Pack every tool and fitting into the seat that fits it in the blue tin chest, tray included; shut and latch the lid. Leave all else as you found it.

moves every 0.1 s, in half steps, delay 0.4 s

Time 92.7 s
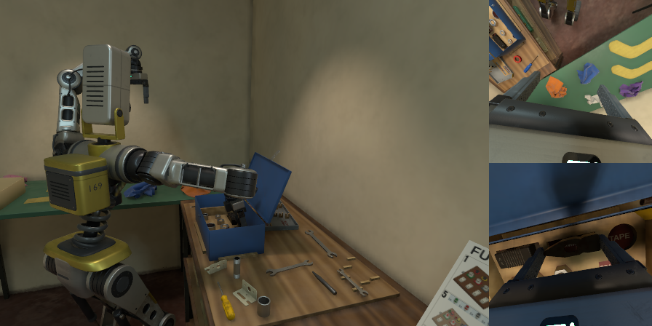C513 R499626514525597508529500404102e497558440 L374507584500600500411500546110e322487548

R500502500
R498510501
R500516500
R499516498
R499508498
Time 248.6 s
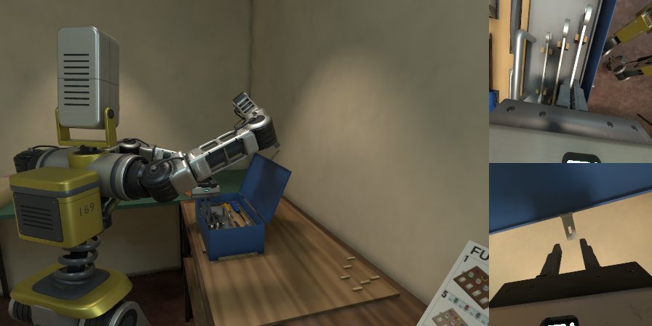C513 R531545528562576519472499596036e510523450 L464618511508597476404501472014e389551515

L498472501
L499442503502500499500
L496416502504502498500
L495400503505506497500e488436499
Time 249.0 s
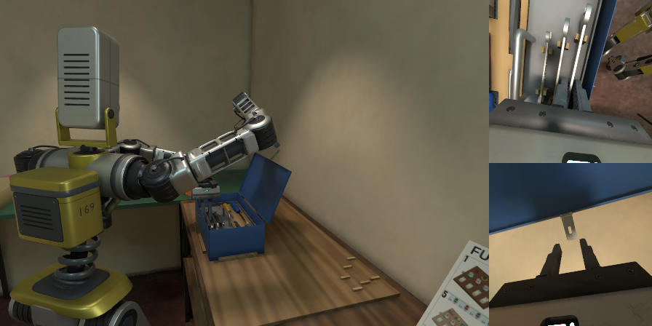C513 R531545528562576519472499596036e510523450 L464618511508597476404501473013e389551515

L481396508508510498500
L466400509512514498500
L445414516512514498500
L425432521513514500500
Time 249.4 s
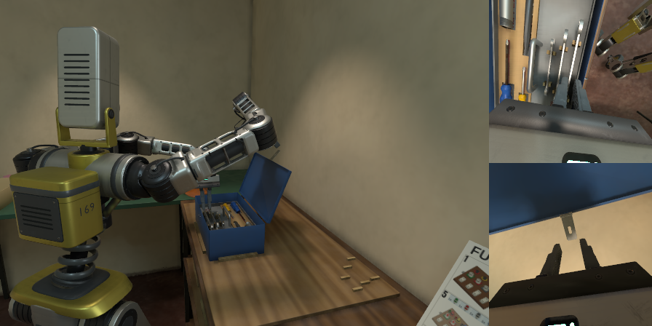C513 R531545528562576519472499596036e510523450 L463604512508597477404502474013e388545516

L409454525513514500500
L398474525512514498500
L394490527511514499500e395470524
L392498528512514501500
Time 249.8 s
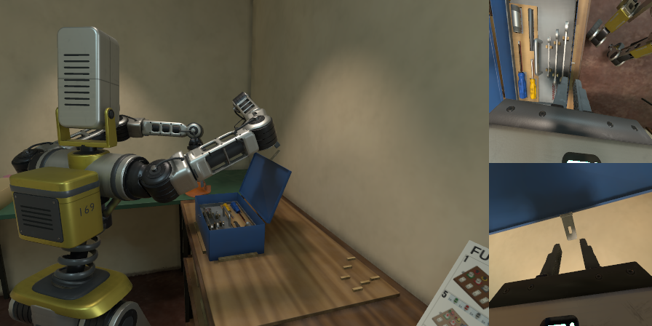C513 R531545528562576519472499596036e510523450 L454583514509599486402506484013e379529518

L391502526513514502500
R500500500 L392502528513514502500
L392502528513514502500
L392502528513512502500e394500493
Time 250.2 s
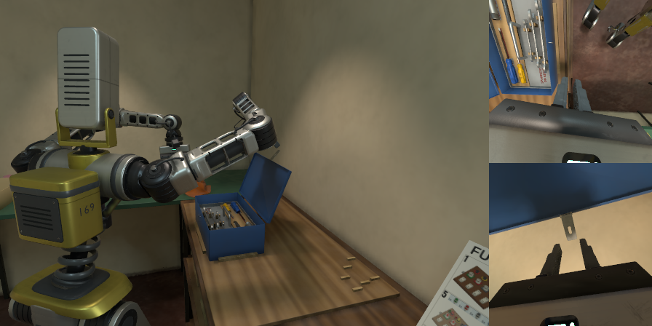C513 R531545528562576519472499596036e510523450 L432578520509599495401509495013e358521524

L392502528513512502500e394504484
L391502526513514502500e393514477
L392502528513514502500e395522472
L392502528514514504500e397526464
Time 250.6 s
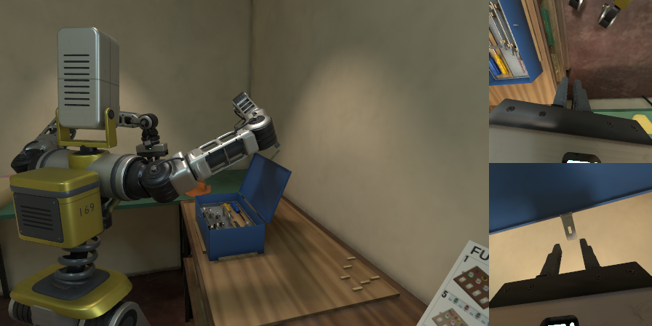C513 R531545528562576519472499596036e510523450 L408578526508600504401508507013e334519526

L392502528514514504500e401534458
L394500527514514504500e406540450
L402500525512512505500e417540449
L416500522509510504500e434538453
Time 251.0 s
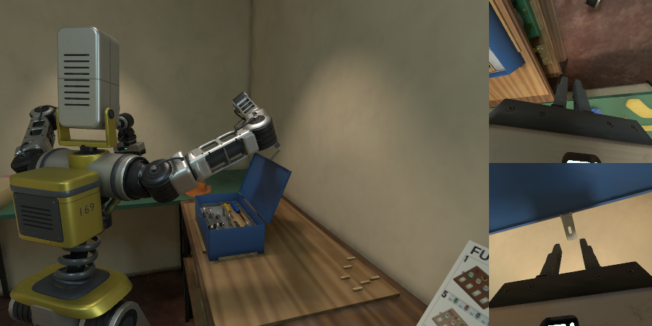C513 R531545528562576519472499596036e510523450 L384578532509599514402506518013e310522521

L450500513505506502500
hold
L500500500
hold
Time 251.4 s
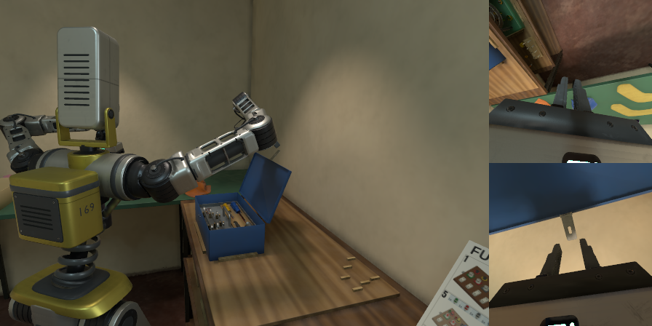C513 R531545528562576519472499596036e510523450 L362578537508597523404502528013e289530510

R500502500
R508504502502500499500
R518510504
R521520505
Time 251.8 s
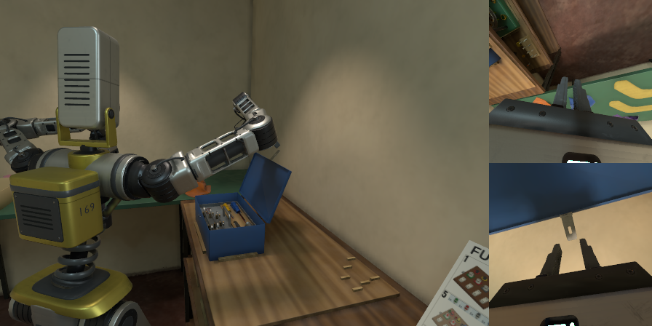C513 R531545528562576519472499596036e510523450 L358578538508597524404501530013e284534506

R517528507
R513526507
R509520504
R504510503
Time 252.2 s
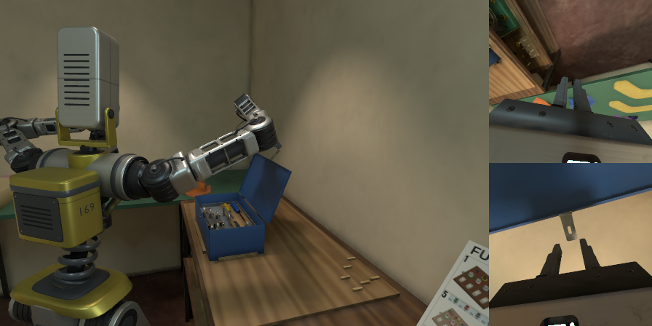C513 R534546529562576520472498596036e511524449 L358578538508597524404501529013e284534506

hold
hold
R500500500498500501496
hold
